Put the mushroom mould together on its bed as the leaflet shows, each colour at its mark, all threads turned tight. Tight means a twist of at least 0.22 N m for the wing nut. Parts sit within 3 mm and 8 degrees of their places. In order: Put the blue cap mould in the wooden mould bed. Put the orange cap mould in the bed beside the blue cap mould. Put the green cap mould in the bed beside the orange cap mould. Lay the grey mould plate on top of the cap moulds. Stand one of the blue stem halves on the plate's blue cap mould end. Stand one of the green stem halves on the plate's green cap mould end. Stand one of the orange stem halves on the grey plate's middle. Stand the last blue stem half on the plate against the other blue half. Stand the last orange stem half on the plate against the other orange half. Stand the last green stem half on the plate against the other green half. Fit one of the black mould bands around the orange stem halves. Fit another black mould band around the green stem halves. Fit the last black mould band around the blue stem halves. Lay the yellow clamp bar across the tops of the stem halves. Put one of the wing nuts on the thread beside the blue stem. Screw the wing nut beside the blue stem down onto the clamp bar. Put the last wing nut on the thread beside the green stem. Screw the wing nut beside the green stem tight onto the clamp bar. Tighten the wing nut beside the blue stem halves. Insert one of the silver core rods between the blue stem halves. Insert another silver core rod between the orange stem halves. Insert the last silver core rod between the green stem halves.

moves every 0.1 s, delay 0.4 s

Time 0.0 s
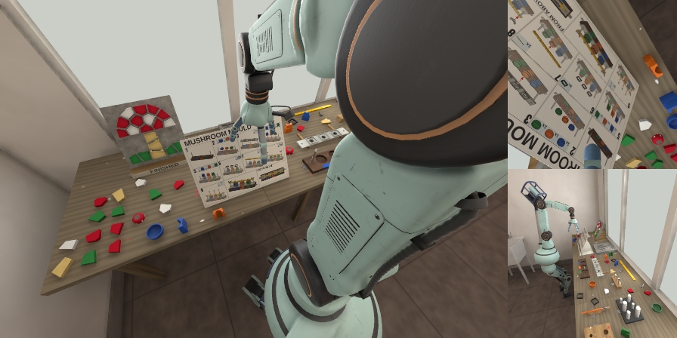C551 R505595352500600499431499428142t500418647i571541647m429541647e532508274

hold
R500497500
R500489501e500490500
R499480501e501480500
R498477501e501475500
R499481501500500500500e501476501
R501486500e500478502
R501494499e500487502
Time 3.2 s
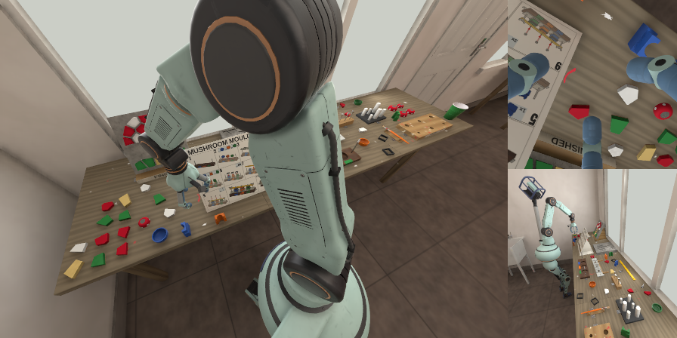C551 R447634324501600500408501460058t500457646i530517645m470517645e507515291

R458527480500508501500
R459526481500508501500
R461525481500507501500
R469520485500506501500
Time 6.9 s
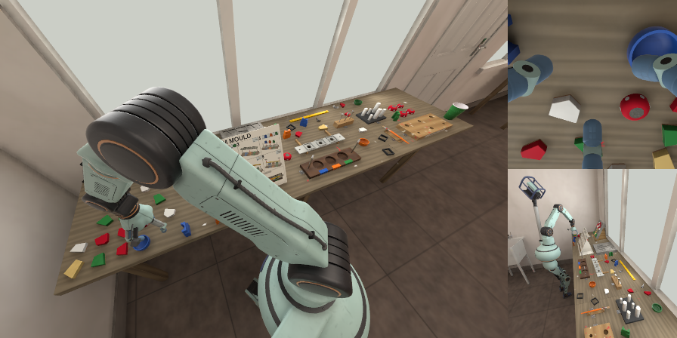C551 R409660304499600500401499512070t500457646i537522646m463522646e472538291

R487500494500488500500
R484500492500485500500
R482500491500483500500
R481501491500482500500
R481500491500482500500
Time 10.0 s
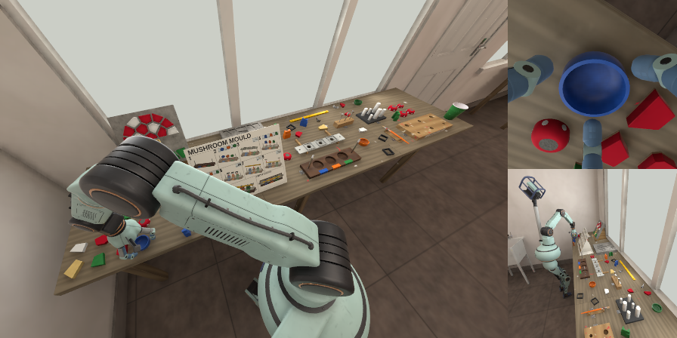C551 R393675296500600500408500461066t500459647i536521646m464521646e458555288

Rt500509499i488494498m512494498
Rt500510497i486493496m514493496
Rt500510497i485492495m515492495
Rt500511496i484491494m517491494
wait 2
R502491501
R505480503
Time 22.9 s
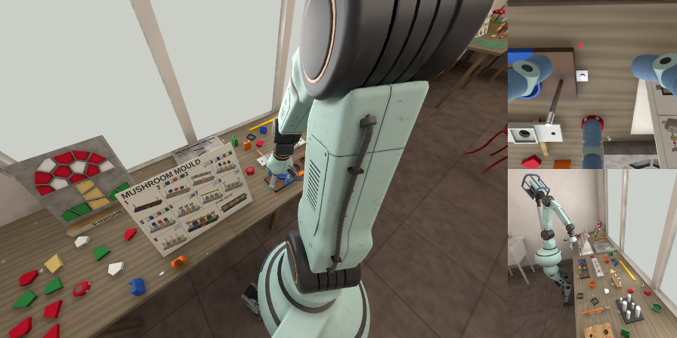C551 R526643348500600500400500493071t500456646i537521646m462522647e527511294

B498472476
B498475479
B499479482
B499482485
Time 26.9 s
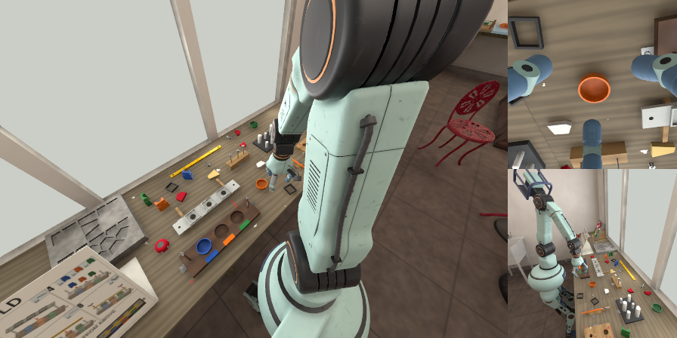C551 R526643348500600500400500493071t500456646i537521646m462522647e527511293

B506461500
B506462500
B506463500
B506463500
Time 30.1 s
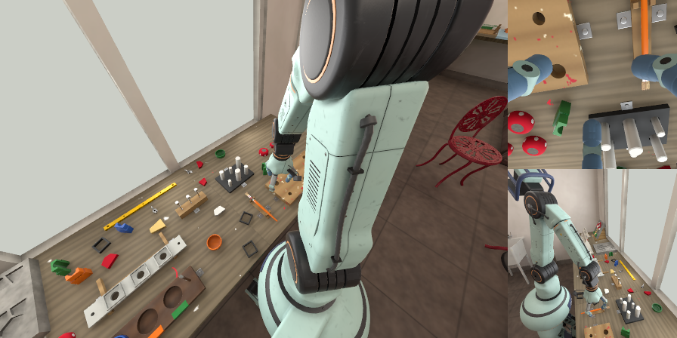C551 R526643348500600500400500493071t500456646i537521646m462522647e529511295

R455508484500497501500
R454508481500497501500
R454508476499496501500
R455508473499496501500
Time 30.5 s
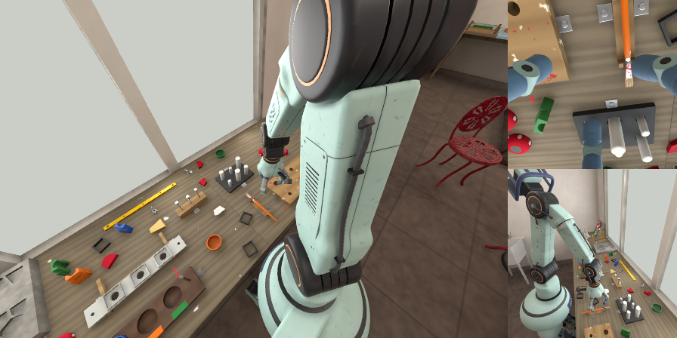C551 R516645345501600500400501490071t500456646i537521646m462522647e527512295

R457507470500497501500
R460507467500497501500
R463508465499497501500
R464508462499497501500
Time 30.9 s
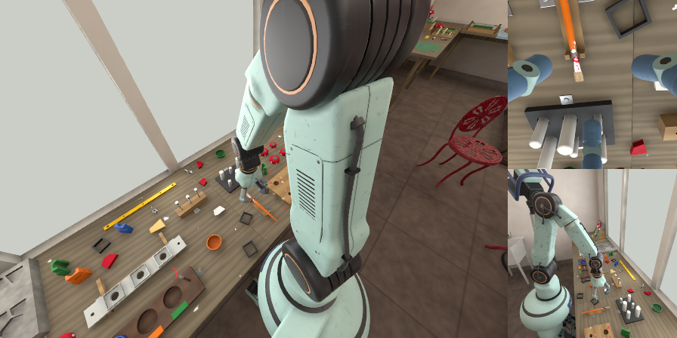C551 R497648336501600500401501485071t500456646i537521646m462522647e521512295

R467508461499497501500
R470509459499497501500
R475513459499497501500
R479516461499497501500
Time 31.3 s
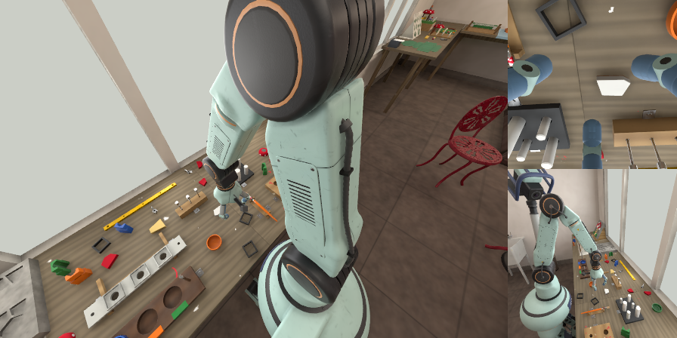C551 R480651322501600500402501481071t500456646i537521646m462522647e514514293

R485515469499497501500
R490511478
R495506488
hold
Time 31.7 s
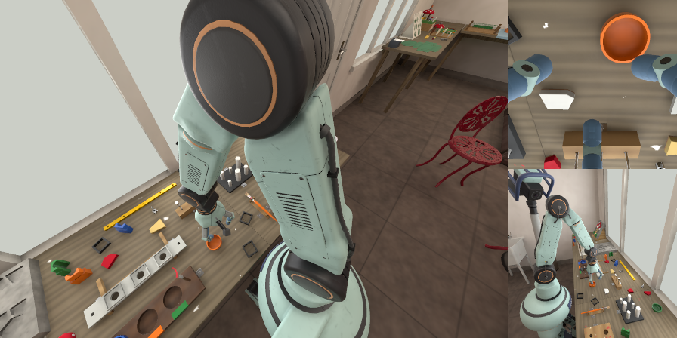C551 R468656304501600500403501476071t500456646i537521646m462522647e506515290

hold
hold
R501507501
R502515502
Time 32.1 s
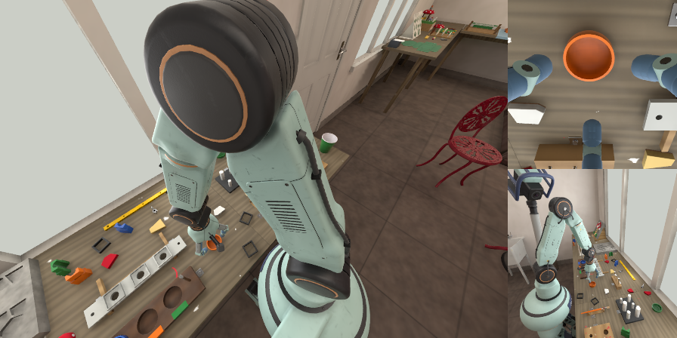C551 R464660296500600500403500474071t500456646i537521646m462522647e499518288

R502520503
R502521502
R502519501
R501517501
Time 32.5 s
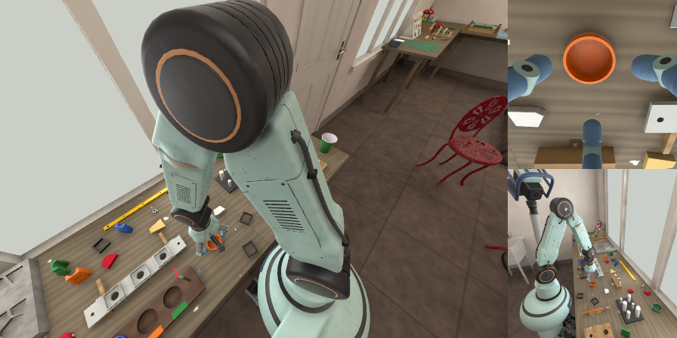C551 R464662297500600500403500474071t500456646i537521646m462522647e498519289

R501515501
R500513501
R500508500
hold
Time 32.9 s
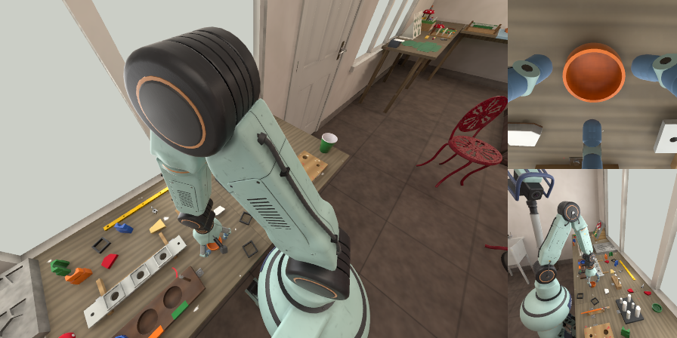C551 R465671297500600500403500474071t500456646i537521646m462522647e490524292

hold
hold
Rt500512500i491495500m510495500
hold
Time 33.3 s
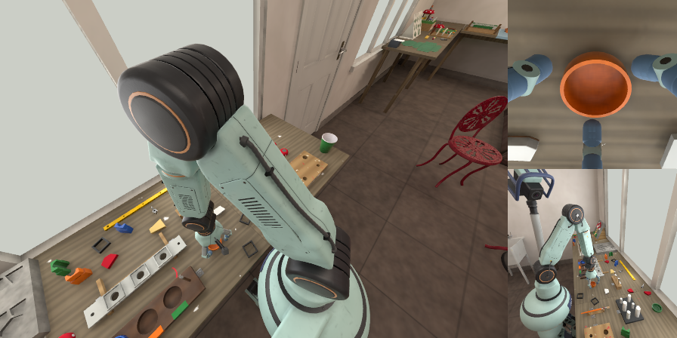C551 R465675298500600500403500474071t500456646i537521646m462522647e485528294

Rt500509500
Rt500503500i496498500m504497500
Rt500504499i493496499m506496499
Rt500506499i491495499m509494498
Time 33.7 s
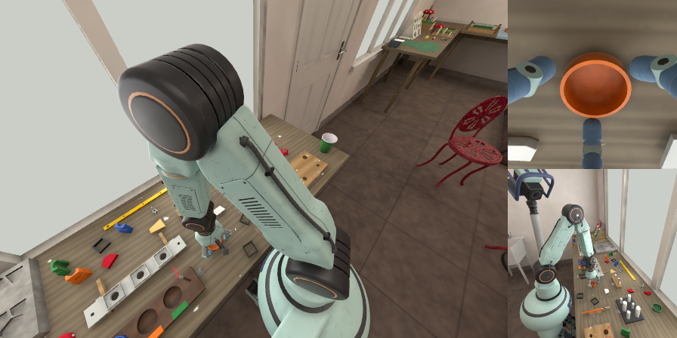C551 R465675298500600500403500474061t500462647i533519647m466519647e485528294

Rt500508498i488493498m511493497
Rt500510498i487492497m513492496
Rt500511498i485491496m515491496
Rt500513497i484491494m517491495
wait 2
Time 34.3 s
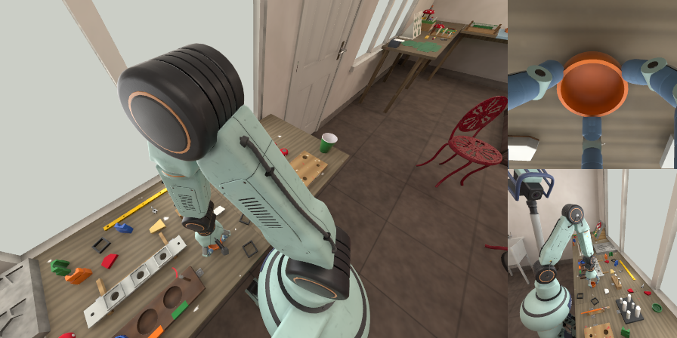C551 R465675298500600500403500474052t500466647i530517648m470517647e485528294

R498490498
R496479495
R491468488
R485459481
R482455477
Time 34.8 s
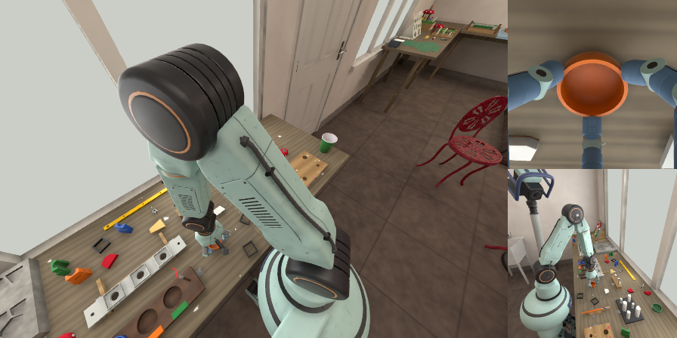C551 R465675297500600500403500474052t500467647i529517647m470517647e485528294

R480455475
R478458471
R475463468
R473467466
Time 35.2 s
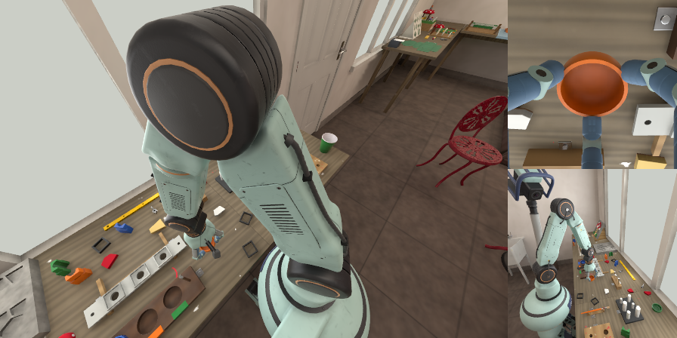C551 R461659291500600500403500474052t500467647i529517647m470517647e496519287

R471473464
R469488461
R468506459
R469521461
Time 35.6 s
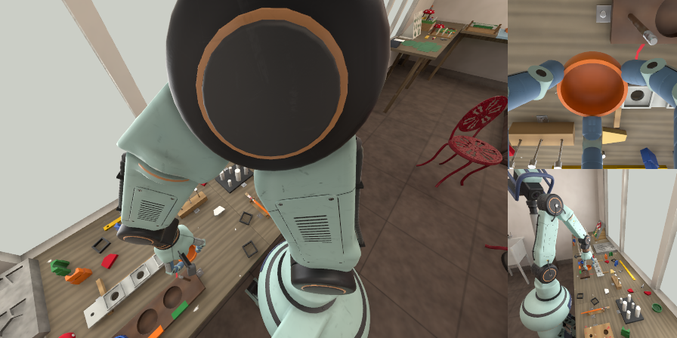C551 R451642278500600500403500474052t500467647i529517647m470517647e507513279

R471530464
R474536467
R475539469
R477540471
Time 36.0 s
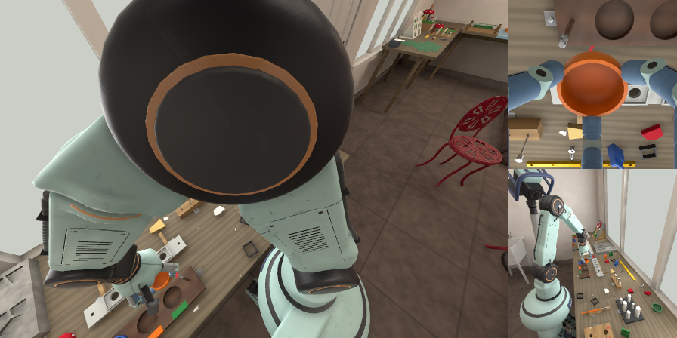C551 R438639261500600501403500474052t500467647i529517647m470517647e501515274

R479539474
R484532481
R490524488
R496513495
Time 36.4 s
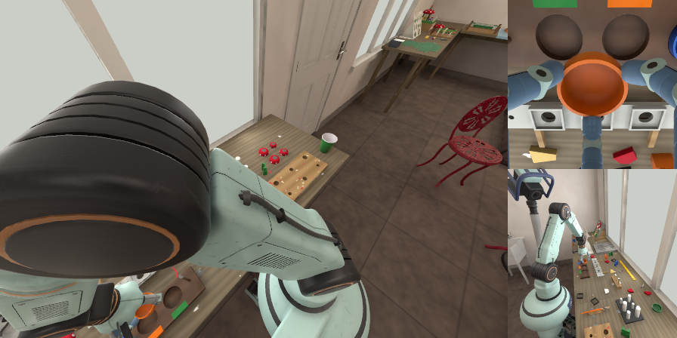C551 R426654246501600501403501474052t500467647i529517647m470517647e483525266

R499505499
hold
hold
hold
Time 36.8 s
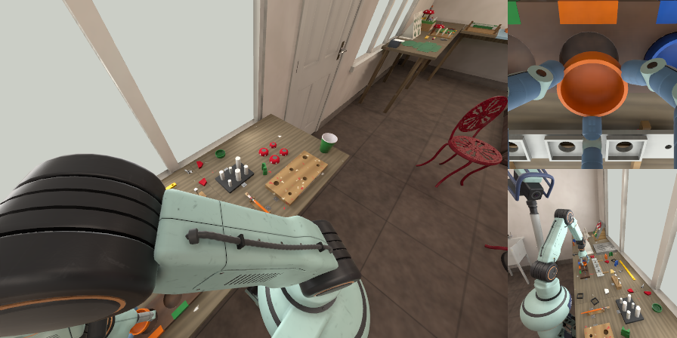C551 R421667239500600500403501474052t500467647i529517647m470517647e472536259

R501501500
R503503500
R504505500
R503505500
R503505500
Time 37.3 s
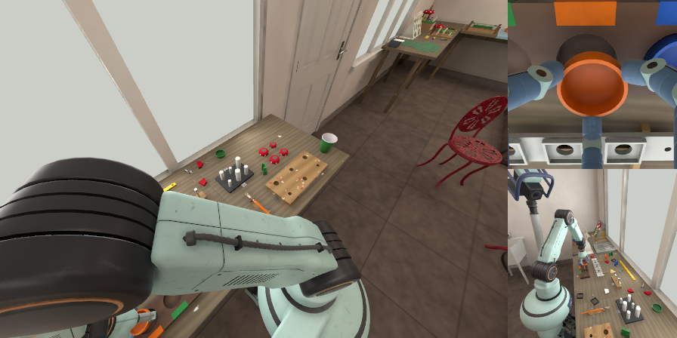C551 R421667239500600500403500474052t500467647i529517647m470517647e471536259

R503505500
R502505500
R501505500
R500506500
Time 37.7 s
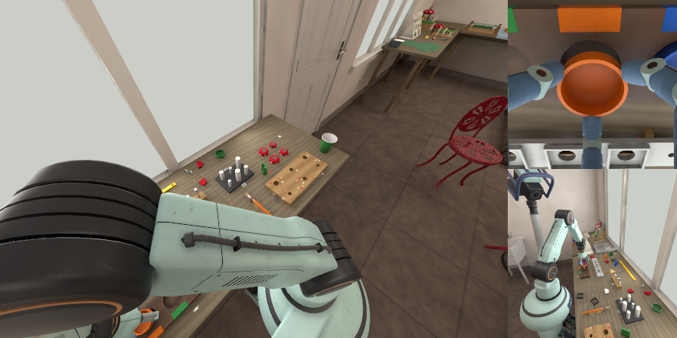C551 R422669239500600500403500474052t500467647i529517647m470517647e471537259

R500506500
R500506500
R500505500
hold
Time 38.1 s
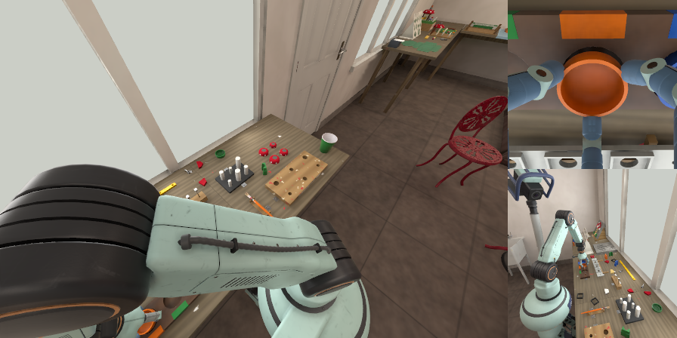C551 R423671239500600500403500474052t500467647i529517647m470517647e470538258

hold
Rt500501499i499499499m502499499
Rt500501500i499500500m501500500
Rt500499500i501500500m499500500
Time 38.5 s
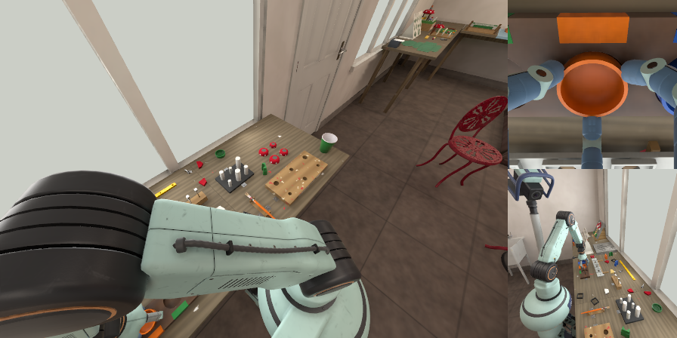C551 R423674239500600500403500474052t500467647i529517647m470517647e468539258

Rt500497500i502501500m498501500
Rt500495500i504502500m496502500
Rt500491499i508505499m492505499
Rt500494499i505503499m495503499
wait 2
Rt500501500m501500500
hold
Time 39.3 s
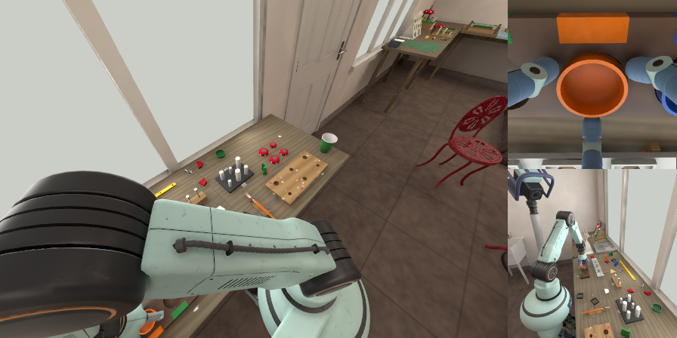C551 R423674239500600500403500474064t500460647i534520647m465520647e468540258

R500499500
hold
R500500500
hold
R500498501t500499500m499500500
R501490503
R502481508
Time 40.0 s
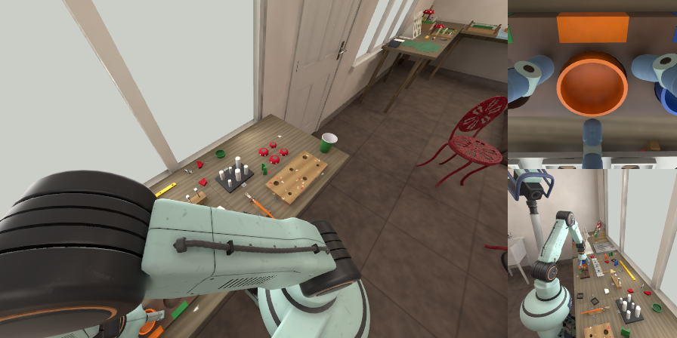C551 R423674239500600500403500474069t500458647i537522647m463521647e469539258

R503472519
R505466529
R507467537
R508471542
R508479547
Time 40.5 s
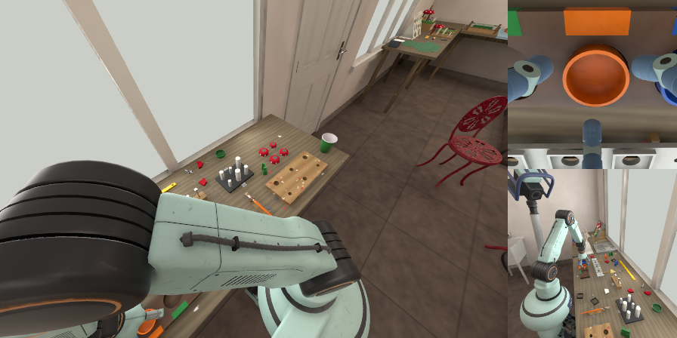C551 R423669240500600500403500474070t500457647i537522647m463521647e471536260

R509487550
R509492552
R509494552
R509495553
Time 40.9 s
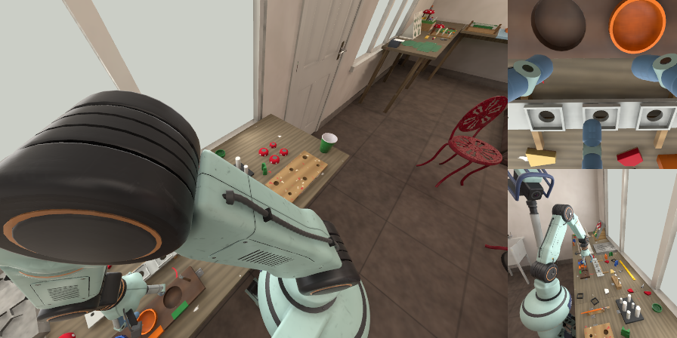C551 R425656255499600500403499474070t500457647i537522647m463521647e481527269

R509495553501499499500
R509495552
R509495552
R510494553
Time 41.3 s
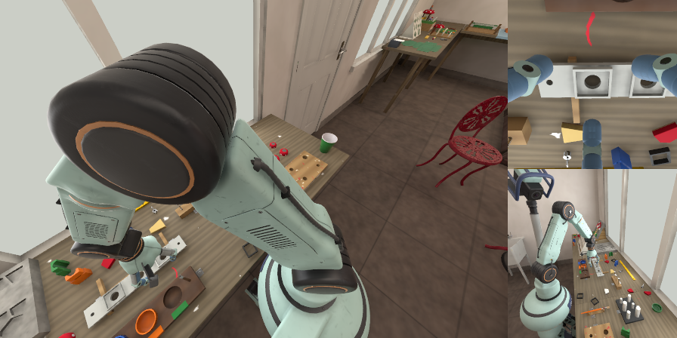C551 R429651278500600499403499474070t500457647i537522647m463521647e487523279

R509494552
R509495552
R509496552
R510496552
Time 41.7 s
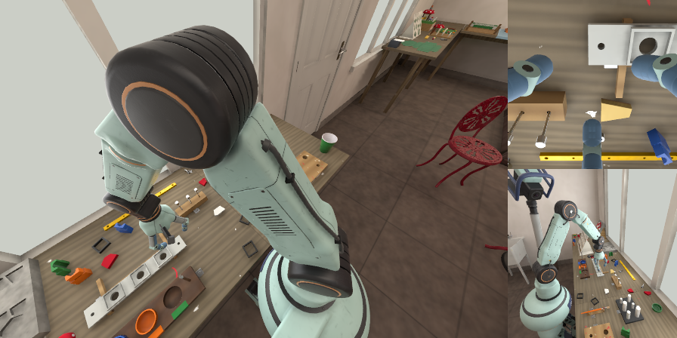C551 R433649301500600499404500473070t500457647i537522647m463521647e491522288

R510497552
R510498553
R509500553
R509501551
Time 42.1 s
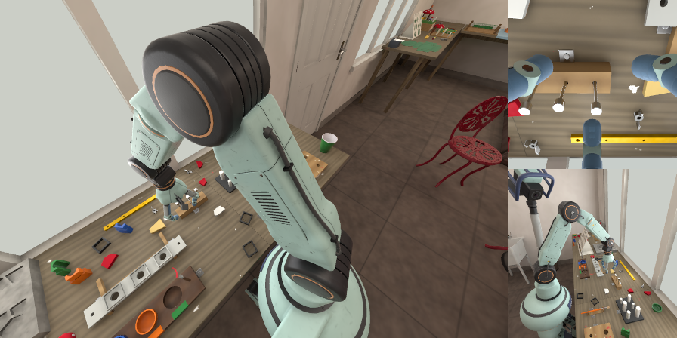C551 R437647323500600499404500473070t500457647i537522647m463521647e493524297

R509502553
R509504552
R510507551
R510509552
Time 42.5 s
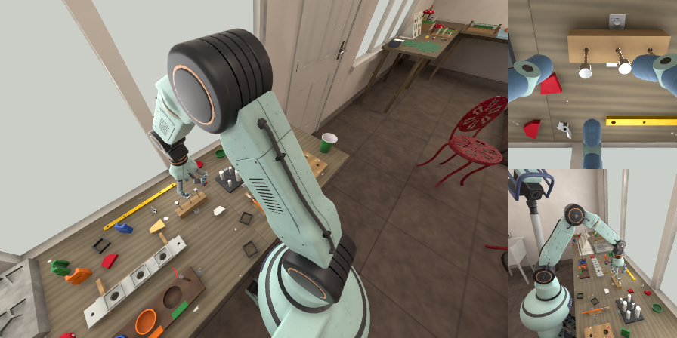C551 R440646346500600499404500473070t500457647i537522647m463521647e493527306

R509509551
R509509551
R509509551
R509511551
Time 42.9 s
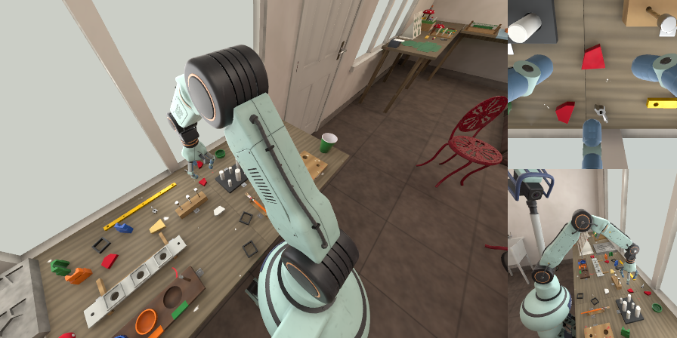C551 R444648369500600499404500473070t500457647i537522647m463521647e493535318

R509512550
R509514548
R508515543
R506514534
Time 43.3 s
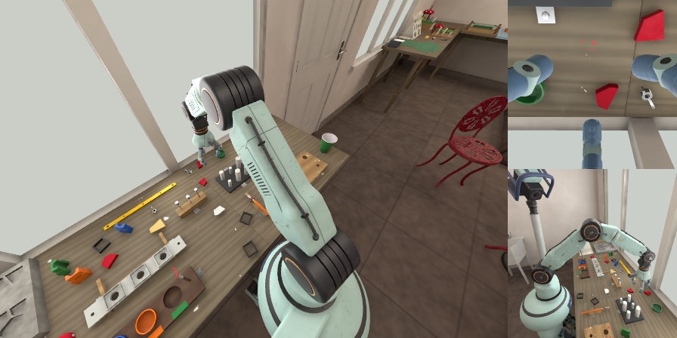C551 R448651392500600499404500473070t500457647i537522647m463521647e493547331

R504510523
R502504511
R500501503501500500500
hold
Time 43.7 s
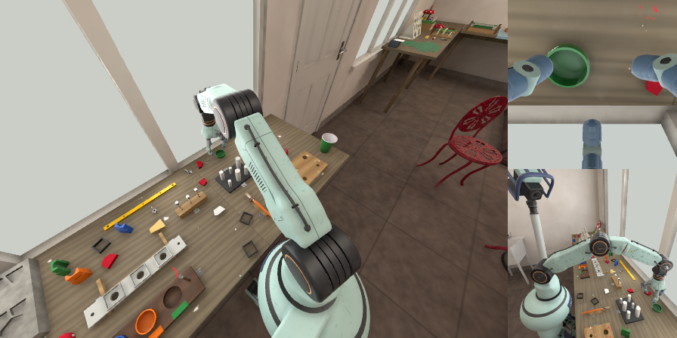C551 R451657412500600499404500473070t500457647i537522647m463521647e493565343

hold
R501508501
R502515502
R502520502
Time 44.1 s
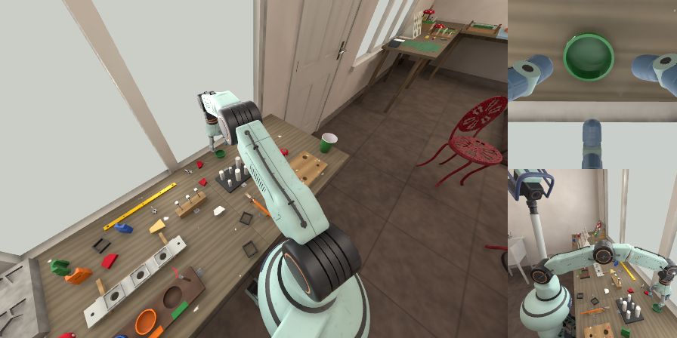C551 R452660419500600499404500473070t500457647i537522647m463521647e494572347

R502520502
R502520502
R501517501
R500516500
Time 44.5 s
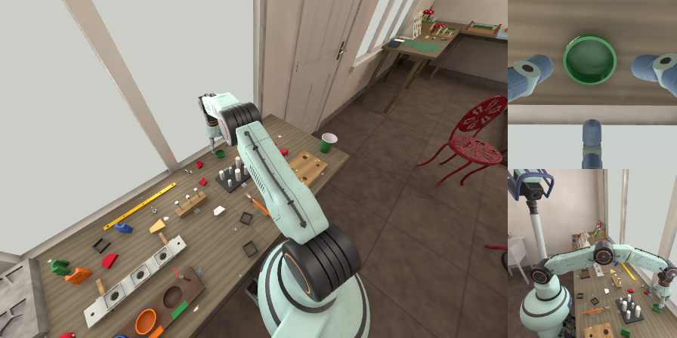C551 R453663419500600500404500473070t500457647i537522647m463521647e494574348

R500514500
R500508500
hold
hold
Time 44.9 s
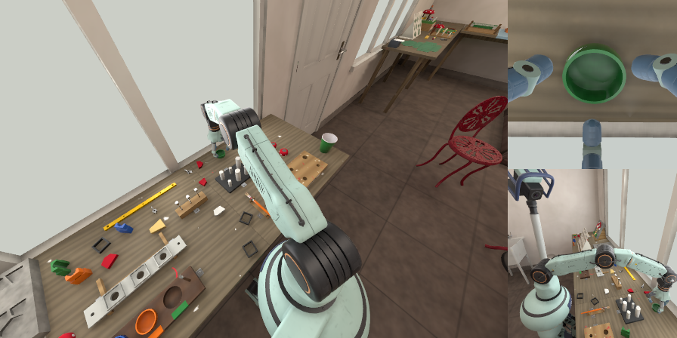C551 R453672420500600499404500473070t500457647i537522647m463521647e493579349

Rt500510500i491494500m510495500
Rt500511500
hold
Rt500504500i496498500m504498500
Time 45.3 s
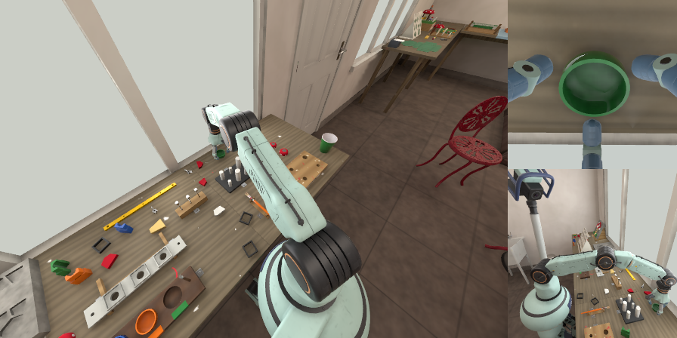C551 R453675420500600500404500473070t500457647i537522647m463521647e493581349

Rt500505499i493497499m506496499
Rt500507499i491496499m508495499
Rt500509499i488495498m510494498
Rt500510498i487493497m512493497
Rt500511497i485492495m514492495
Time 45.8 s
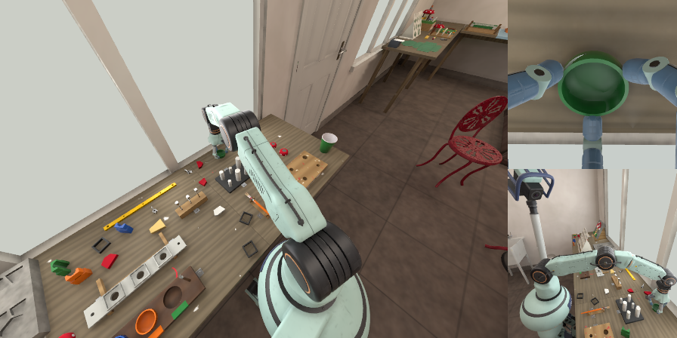C551 R453675420500600500404500473054t500466647i531517647m470518647e493581349

Rt500512496i484491494m515491494
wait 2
R500491498
R499480494
R498467486
R497460477
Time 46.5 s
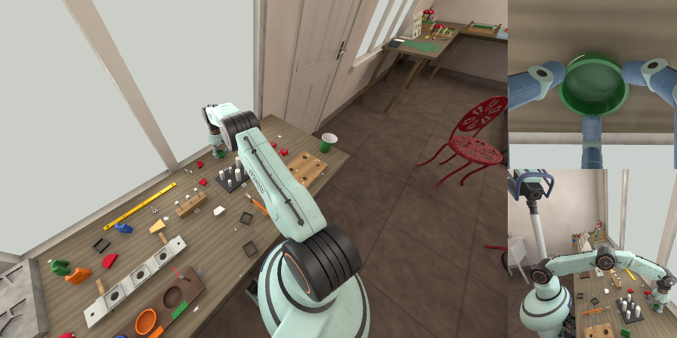C551 R453675420500600500404500473051t500467647i529518647m470517647e493581349

R496457470
R496460464
R496468459
R495476453
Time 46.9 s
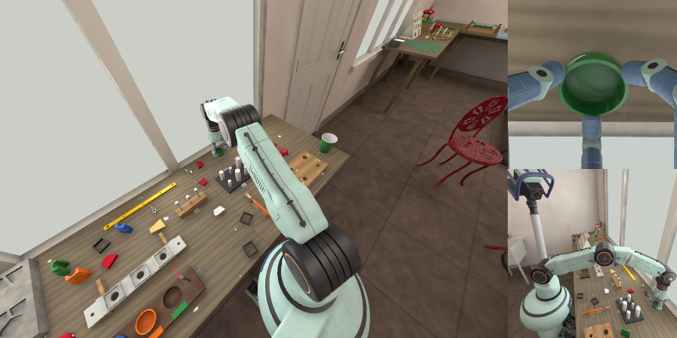C551 R453667417500600500404500473051t500467647i529518647m470517647e493572347

R494484448
R494490446
R494493446
R494495447
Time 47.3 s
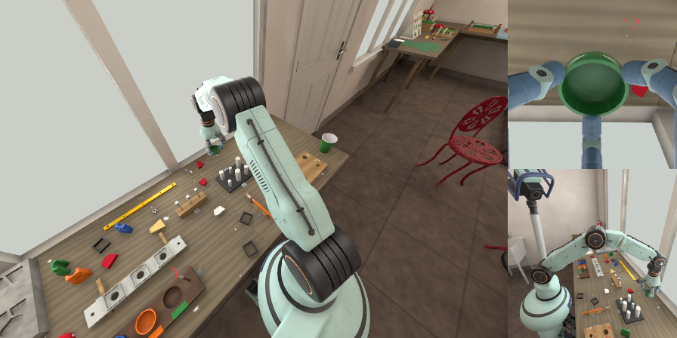C551 R452651402500600500404500473051t500467647i529518647m470517647e494551335

R494496446
R493496446
R493496446
R494497446
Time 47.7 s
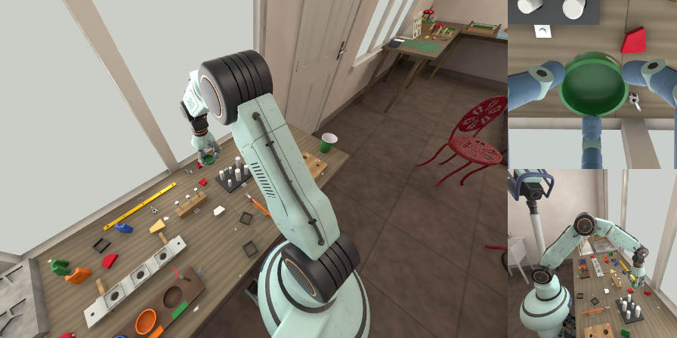C551 R450645378500600500404500473051t500467647i529518647m470517647e496535321

R494498446
R494498446
R494497445
R494497445
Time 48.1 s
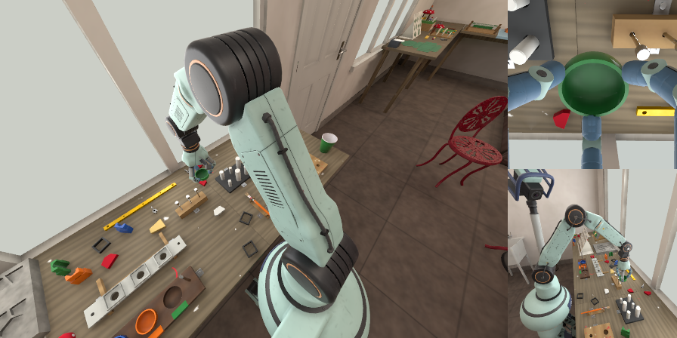C551 R447644355500600501404500473051t500467647i529518647m470517647e497526309

R494497445
R494497446
R494497445
R494497446
